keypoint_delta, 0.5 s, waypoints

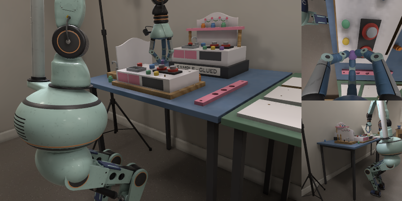R 40 161 980, -1 100 2, 96 0 29, 15, tips 0 -14 146, 16 8 146, -11 8 146. Base. Camera 1060, -2 32 95, 100 7 0

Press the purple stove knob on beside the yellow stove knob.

R506530467513501501486501493t501515492i476490486m519486487
